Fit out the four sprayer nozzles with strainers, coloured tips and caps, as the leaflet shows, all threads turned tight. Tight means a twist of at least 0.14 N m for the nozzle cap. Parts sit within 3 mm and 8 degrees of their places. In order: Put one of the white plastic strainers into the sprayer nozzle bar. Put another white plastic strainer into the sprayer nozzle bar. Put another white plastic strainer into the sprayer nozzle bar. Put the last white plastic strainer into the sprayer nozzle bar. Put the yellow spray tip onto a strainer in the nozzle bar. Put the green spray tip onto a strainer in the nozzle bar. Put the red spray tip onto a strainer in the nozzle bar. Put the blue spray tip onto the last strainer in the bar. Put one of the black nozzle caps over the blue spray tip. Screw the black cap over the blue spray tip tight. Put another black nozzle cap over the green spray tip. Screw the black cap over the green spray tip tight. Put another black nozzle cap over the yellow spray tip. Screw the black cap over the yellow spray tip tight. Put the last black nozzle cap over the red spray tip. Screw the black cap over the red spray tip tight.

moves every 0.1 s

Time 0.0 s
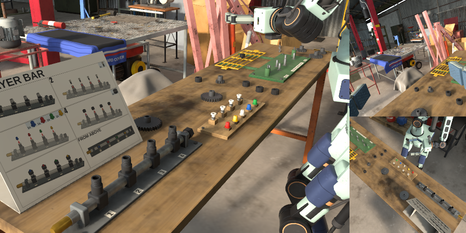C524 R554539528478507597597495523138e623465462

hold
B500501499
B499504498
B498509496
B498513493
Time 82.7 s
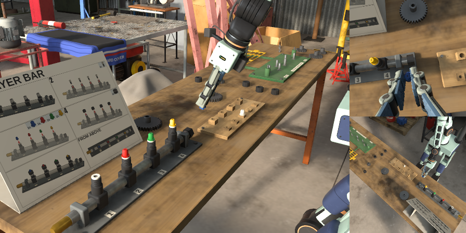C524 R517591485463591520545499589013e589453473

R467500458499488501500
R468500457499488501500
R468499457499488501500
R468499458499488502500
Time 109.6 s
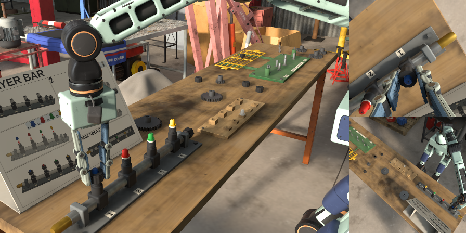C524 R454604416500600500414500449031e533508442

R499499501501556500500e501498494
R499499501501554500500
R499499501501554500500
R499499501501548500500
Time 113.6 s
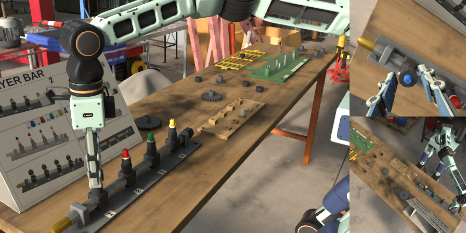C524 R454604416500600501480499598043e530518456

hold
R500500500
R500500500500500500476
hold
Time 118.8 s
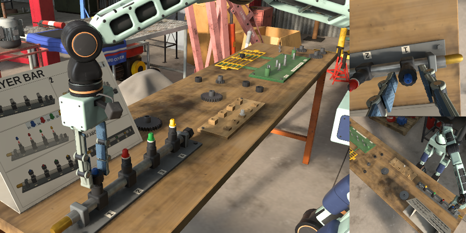C524 R454604416500600501465501406043e533509445

R500500500500445500500
R500500500500445500500
R500500499500445500500
R500500500500446500500
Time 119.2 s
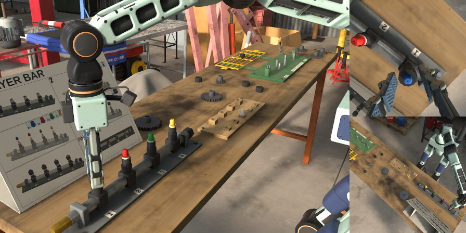C524 R454604416500600501545501411043e532511448

R500500500500445500500
R501500500500445500500
R500500500500446500500e500506509
R500500500499444500500
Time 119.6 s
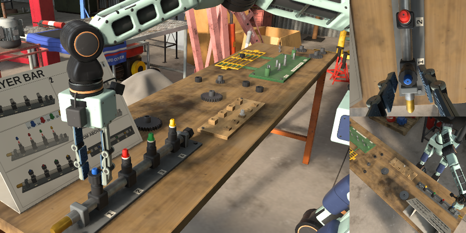C524 R454604416499600501597501474043e531513451

R500501500500445500500
R500500500500446501500
R500500499500446500500
R500500500500445500500
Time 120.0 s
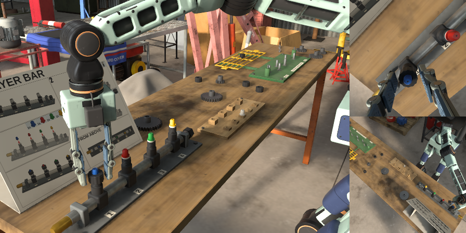C524 R454604416500600501584500554043e531515453

R500500500500445500500
R500500501500445500500e499507506
R500500500500446500500
R500501500500453500500
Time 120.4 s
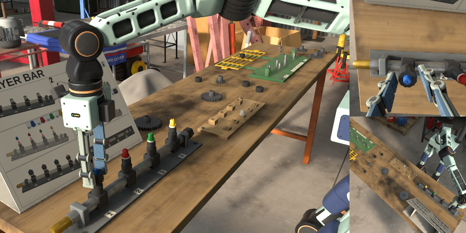C524 R454604416500600501517499598043e530518455

R500500500500461500500
R500500500499477500500
hold
hold
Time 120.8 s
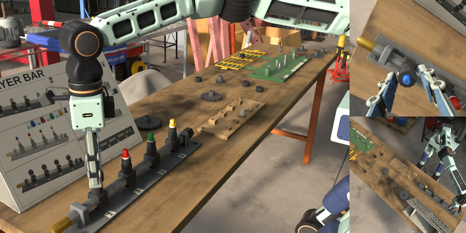C524 R454604416500600500480500598043e530518456

hold
R500500500500500500476
hold
hold
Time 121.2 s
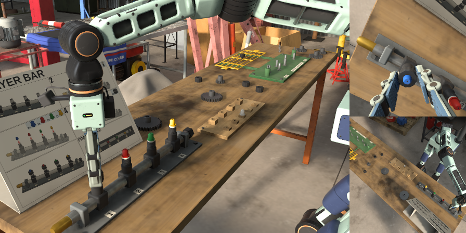C524 R454604416500600500480500598032e530518456

hold
hold
hold
hold
hold
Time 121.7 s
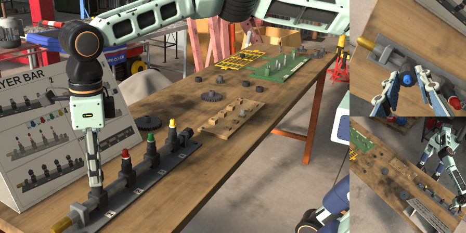C524 R454604416500600500480500598031e530518456

R500500500501519500500
R500500500501538500500
R500500500501548500500e501498498
R500500500501553500500
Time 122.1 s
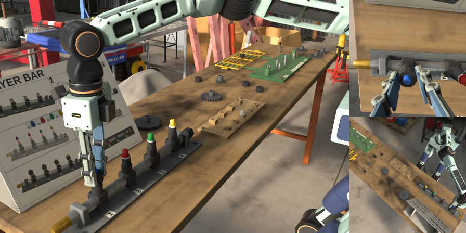C524 R454604416500600500537500593031e531517455

R500500500501555500500
R500500500501554499500
R499500500500555499500
R499500500500555499500
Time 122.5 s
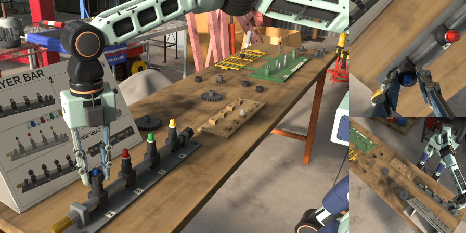C524 R454604416500600500589500545031e531515454

R499500500501555499500e501498495
R499499500501556499500
R499499500500555499500
R499499500500555499500
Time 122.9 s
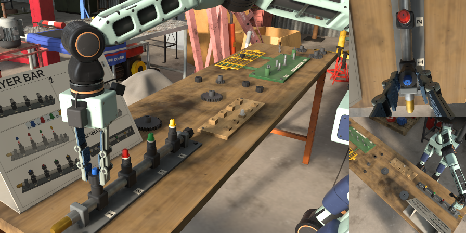C524 R454605416499600500589501455031e531512452

R499499500500555499500
R499499500500555499500
R499499500500551500500
R499499500500543500500e501499497
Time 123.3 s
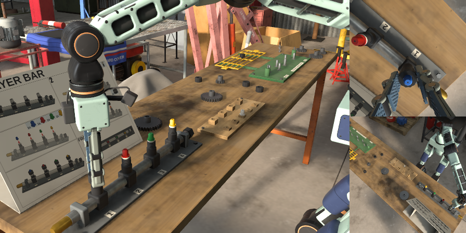C524 R454605416500600501531501405031e532510448

R499499500500525500500
R499499500500509500500
hold
hold
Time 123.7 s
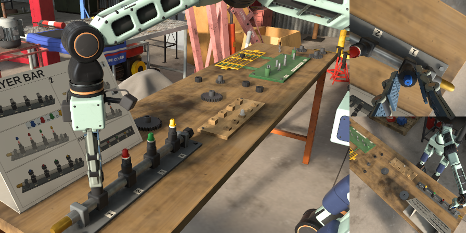C524 R454605416500600501516501401031e532510448

R499499500500515500500
R499499500500532500500
R499499500500544500500
R499499501500551500500
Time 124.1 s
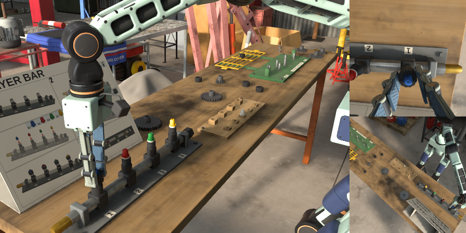C524 R454605416500600501466500406031e533509446

R499499501500554500500
R499499501500556500500
R499499501500555500500
R499499500501554500500e502498494
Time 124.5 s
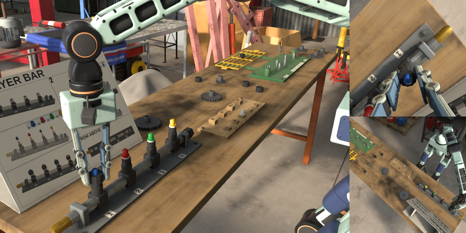C524 R454605416500600500412500452031e533508443

R499499500501549500500
R500499499500541500500
R499499498500523500500
R499499499500508500500
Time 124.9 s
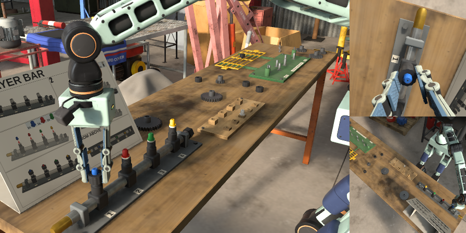C524 R454605416500600501400500506031e533507441

hold
hold
R499499499499500501517
hold
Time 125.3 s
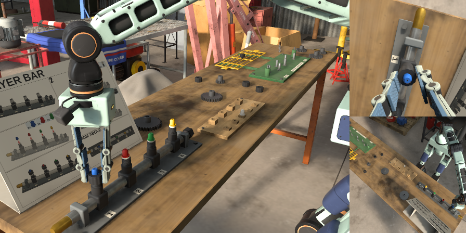C524 R454604416500600501400500507035e534507441

R499500499500500500500
R500501499
hold
hold
R501494500
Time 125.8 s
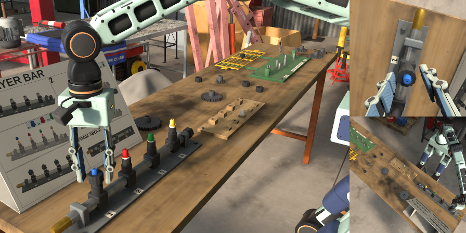C524 R454604416500600501400500507047e533507440

R500488500
R500478500
R500473500
R500476500
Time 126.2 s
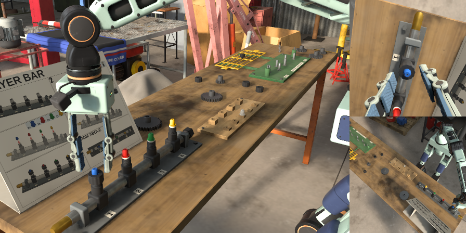C524 R454596416500600501400500507047e535503441

R500485500
R500493500
hold
hold
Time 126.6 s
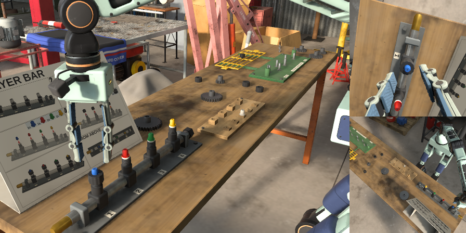C524 R454592416500600501400500507047e536502440

hold
B501498500
B506494500
B512487500
B518480500
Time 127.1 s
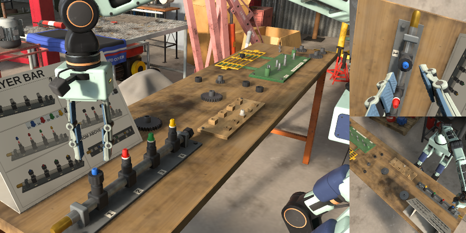C524 R453592420500600501400500507047e535502444

B523475500
B527470500
B530467500
B531466500
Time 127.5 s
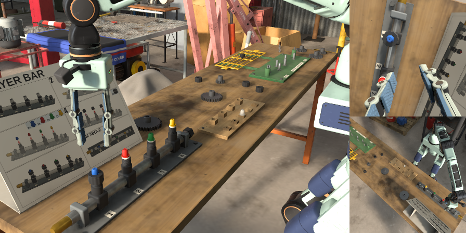C524 R451592437500600501400500507047e532502461

B531467500
B529468500
B526471500
B523475500
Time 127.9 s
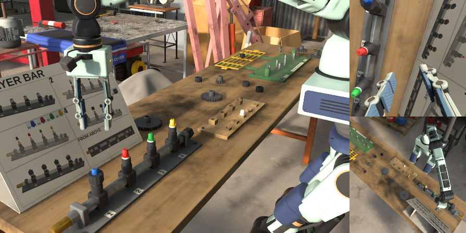C524 R448592456500600501400500507047e529502480

B518481500
B512487500
B506494500
hold
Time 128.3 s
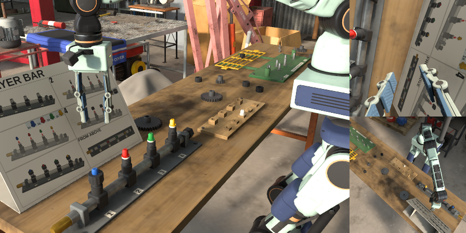C524 R446592464500600501400500507047e528502488

hold
hold
hold
hold
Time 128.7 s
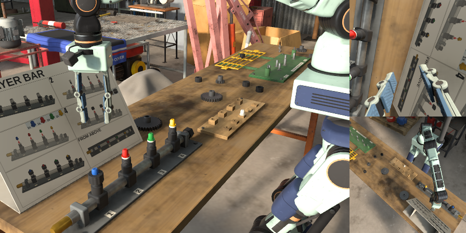C524 R446592464500600501400500507047e528502488

hold
R505500505500497500509
R511500512500494500500
R521499522500490500500
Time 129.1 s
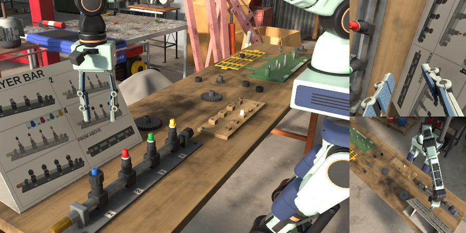C524 R449592467500600501400500501056e529498490

R529499531500485500500
R534499536500482500500
R535499537500482499500
R536500538500481499500
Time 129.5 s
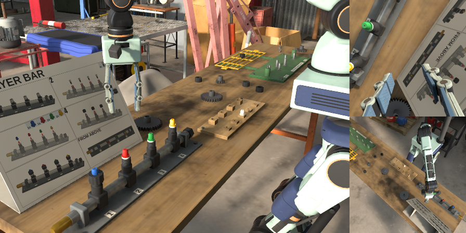C524 R464592483499600501403500474056e538483502

R535500538500481499500e522476530
R536500538500481499500e523479530
R535500539500481499500
R532499540500481499500
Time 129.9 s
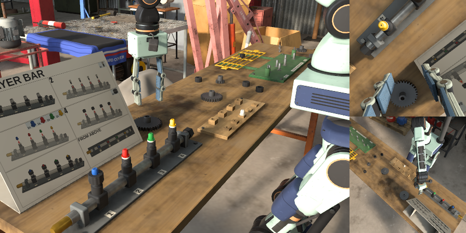C524 R480592499499600501415500447056e549472514

R529499541500482499500
R526500543500482499500
R522500545500481499500
R517500546500481499500
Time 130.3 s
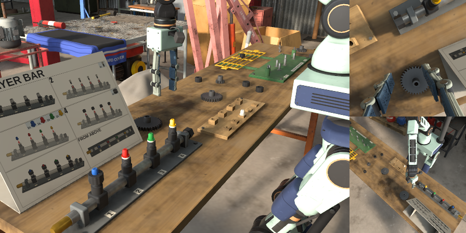C524 R491592518500600501434500425056e559467524

R515500549500481499500
R514500550500482499500e516503528
R514501550500481500500e516504529
R513501550500481500500e516504527
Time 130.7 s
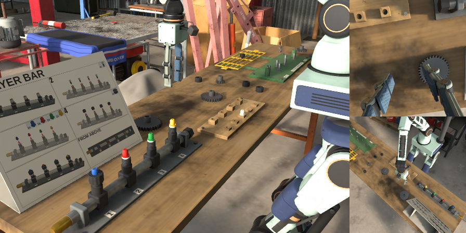C524 R497592537500600500454500411056e566468536

R513500550500481500500e515506525
R512500551501481500500e516507524
R513500552501481500500
R513500550500481500500
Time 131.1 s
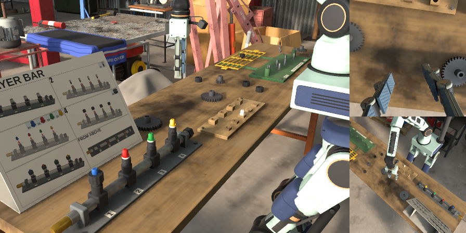C524 R504592562500600500485500401056e573471547

R513500549500481500500
R513500549501481500500
R512500550501482500500
R512500551501482500500
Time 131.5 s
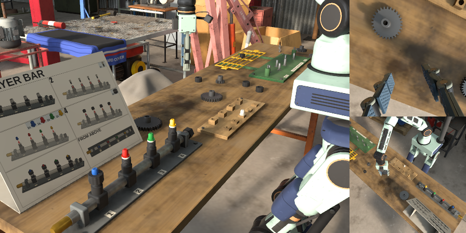C524 R510591584500600500513500401056e580476557

R513501551500481500500e514518524
R513501550500481500500e514520524
R513503550501481500500e512521521
R512506547501481500500
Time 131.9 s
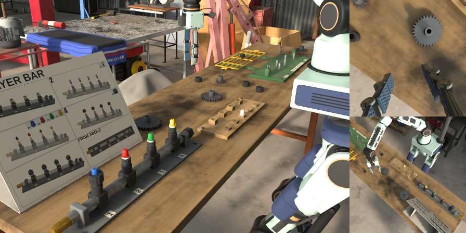C524 R516592606501600500541500409056e585485567

R512510546501481501500
R512516546501481501500
R511520544501481500500
R510525541501481500500
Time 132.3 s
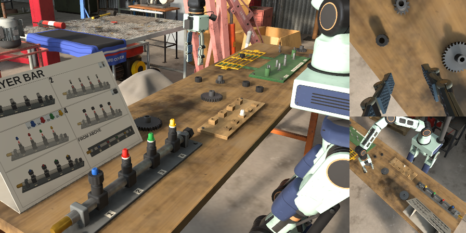C524 R521599625501600500566500425056e587498575

R509529539501481500500
R510531538501482500500
R508530534501483500500
R506523525501487500500
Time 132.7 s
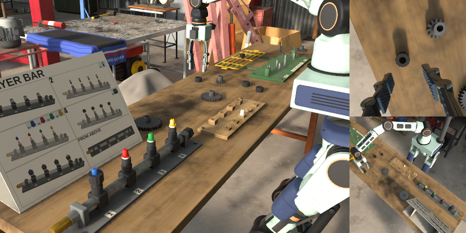C524 R526612641501600499583499444056e584516581

R503514516502492501500
R501506508
R500501502501499500500
R499500500
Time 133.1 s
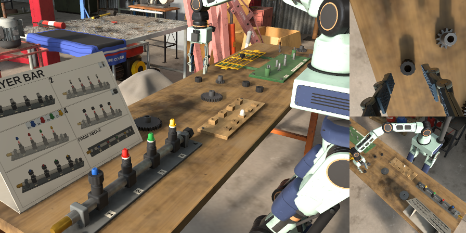C524 R526615644500600500586500449056e583521581

hold
R500501500
R501506501
R502511501
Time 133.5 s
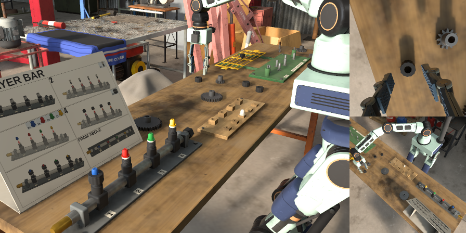C524 R527617644501600501586500448056e583521581

R501517501
R501518501
R500517501
R500514500
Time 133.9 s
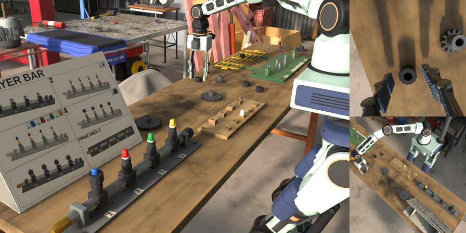C524 R527624644501600500586500449056e582526582

R500508500
hold
hold
R500500500
R500500500500500500460
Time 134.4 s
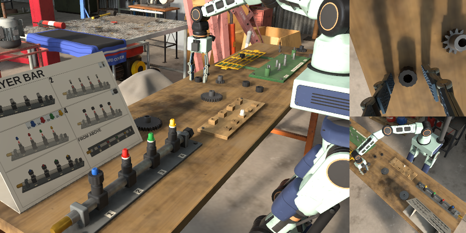C524 R527625644501600501586500449056e582527582

R500500500500500500460
R500500500500500500460
R500500500500500500460
R500500500500500500464
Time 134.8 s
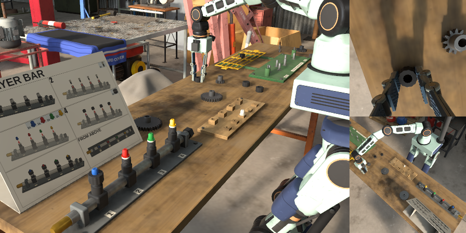C524 R527625644501600501586500449031e582527582

hold
hold
hold
R500493500500498500500
R500484500500495500500
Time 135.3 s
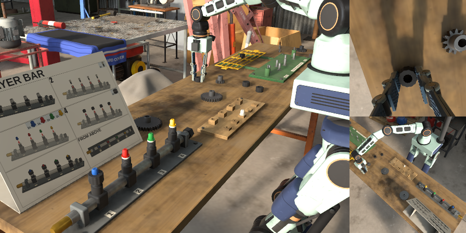C524 R527624644501600501586500450030e582526582

R500472499500490500500
R499464497500486500500e509480500
R499460493500483500500
R498461489499482500500
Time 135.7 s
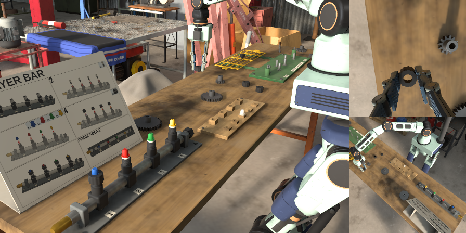C524 R527610643500600502594500467030e586517582

R496464483499482500500
R495469479499482500500
R494476472499481500500
R493483466499482500500
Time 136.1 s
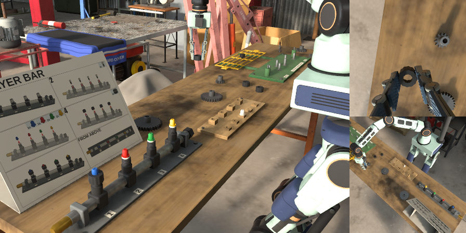C524 R524596634500600501600500495030e590505579

R492490460500482500500
R490494455499482500500
R490498451499482500500e506483493
R489500450499482500500e505487494
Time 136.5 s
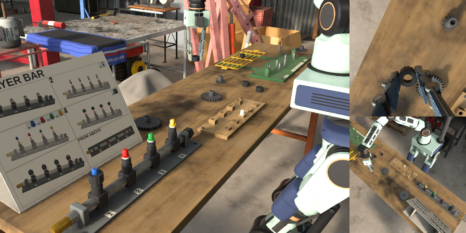C524 R520593615500600501597500522030e594495575

R489500449499482500500e501487493
R489499448499482500500e498487492
R489500448499482500500e496489493
R489500450499482500500e494491493
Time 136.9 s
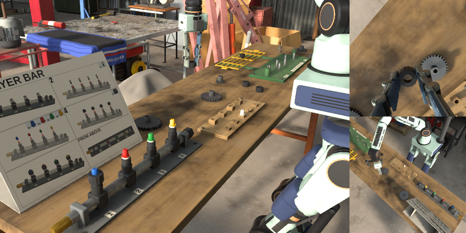C524 R516593595500600501589500545030e593489572

R489500449499482500500e492492493
R490500449500482500500e491494493
R490500450500482500500
R490500449499482500500
